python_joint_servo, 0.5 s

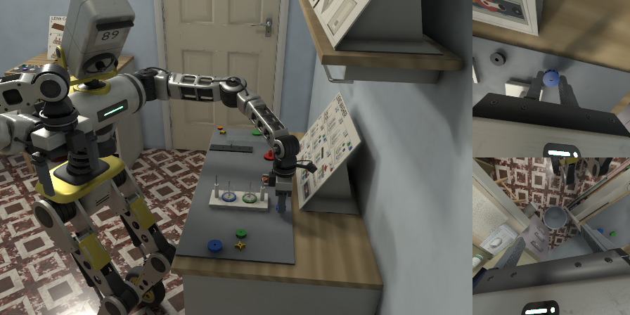R joints -3 115 36 124 -50 100 -133, 278 -292 1079, 0 0 -100, 0 100 0, 110. L joints 92 23 -111 56 -77 73 56, 579 190 805, 0 0 -100, 41 -91 0, 30. Torso joints 337. Base. Camera 922 -746 1539, -41 76 -50, 87 49 2
right.servo_j([-0.047, 2.013, 0.628, 2.167, -0.878, 1.739, -2.328])
right.gripper.move(0.110)
left.servo_j([1.598, 0.394, -1.945, 0.984, -1.344, 1.282, 0.971])
left.gripper.move(0.030)
torso.move(0.337)
base.move(0.000, 0.000, 0.000)

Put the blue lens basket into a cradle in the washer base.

left.servo_j([1.806, 0.519, -1.900, 1.260, -1.311, 1.435, 1.110])
left.gripper.move(0.022)
